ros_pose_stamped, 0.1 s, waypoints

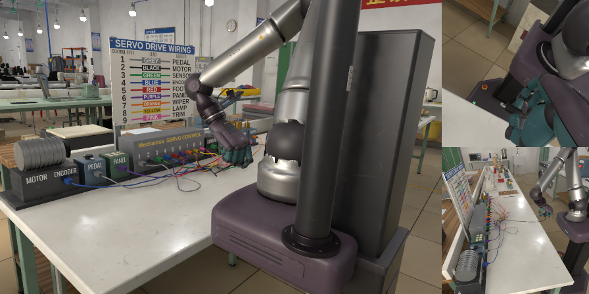R 257 -63 144, 8 -17 -98, -100 -1 -8, 2, tips 18 34 106, 19 57 107, 7 45 63, -10 43 55, -22 42 51. Base. Camera -226 572 403, 63 -74 -25, -76 -65 4
pose: {position: {x: 0.2568, y: -0.0631, z: 0.1444}, orientation: {x: 0.704, y: -0.704, z: 0.091, w: 0.032}}
gripper: {position: 0.0018}
thumb: {thumb_x: 0.0179, thumb_y: 0.0341, thumb_z: 0.1059}
index: {index_x: 0.0185, index_y: 0.0572, index_z: 0.1074}
middle: {middle_x: 0.0068, middle_y: 0.0447, middle_z: 0.0627}
ring: {ring_x: -0.0101, ring_y: 0.0434, ring_z: 0.0554}
little: {little_x: -0.0219, little_y: 0.0421, little_z: 0.0510}
base: {forward: 0.0000, left: 0.0000, turn_left: 0.000}

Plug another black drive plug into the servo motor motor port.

pose: {position: {x: 0.2995, y: -0.0012, z: 0.1403}, orientation: {x: 0.779, y: -0.619, z: 0.102, w: -0.001}}
gripper: {position: 0.0009}
thumb: {thumb_x: 0.0186, thumb_y: 0.0430, thumb_z: 0.1015}
index: {index_x: 0.0205, index_y: 0.0483, index_z: 0.1021}
middle: {middle_x: 0.0068, middle_y: 0.0447, middle_z: 0.0626}
ring: {ring_x: -0.0102, ring_y: 0.0437, ring_z: 0.0552}
little: {little_x: -0.0213, little_y: 0.0414, little_z: 0.0512}
base: {forward: -0.0001, left: 0.0000, turn_left: 0.000}
